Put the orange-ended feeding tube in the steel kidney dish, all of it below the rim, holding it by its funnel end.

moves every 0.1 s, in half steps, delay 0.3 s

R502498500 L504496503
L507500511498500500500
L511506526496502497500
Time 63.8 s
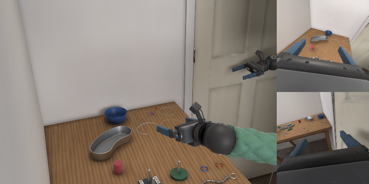C526 R633684679404519478478500598110e802665645 L520644486448526581585510551110e673647430

L515516549493502495500
L523524570489502494500
L528532587487502492500
L532534591487504492500
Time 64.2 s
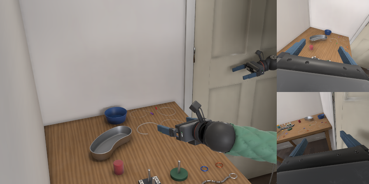C526 R633684678404519478478500598110e802665645 L522647492449529581586509550110e673645429

L532534593485504492500
L532536593485504490500
L531536595485504490500
L532534591487504492488
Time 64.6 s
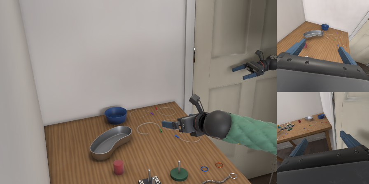C526 R633684679404519478478500598110e802665645 L528655511453541578587509548110e671640426

R504498503 L532534593487504492500
L533536595485504492474
L532534593485504490500
L533534593485504490483
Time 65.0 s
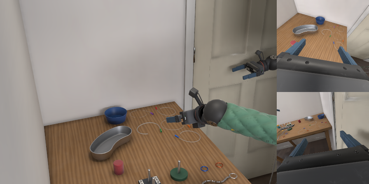C526 R633684679404519478478500598110e802665645 L534663532459552575589508544108e663636423

L532534591485504492500
L532534591485504492485
L532534591487504490500
L532534591487504490485
